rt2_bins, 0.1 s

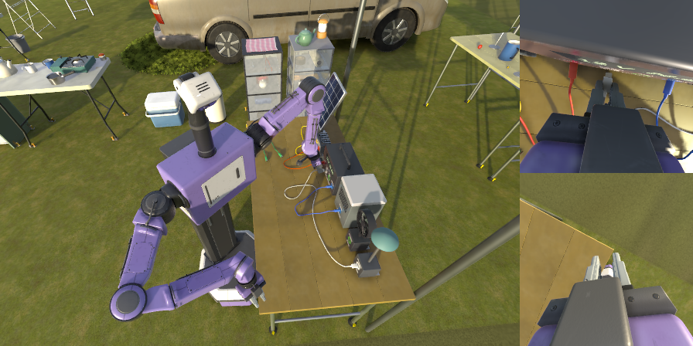R 454 -171 115, 37 -2 -93, -7 -100 0, 24. L 215 579 55, 26 30 -92, 75 -67 -1, 15. Base. Camera 677 -330 1154, -48 45 -75, 72 69 -4

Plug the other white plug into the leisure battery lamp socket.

0 128 128 128 128 128 128 190 130 130 128 128 128 128 235 128 128 128
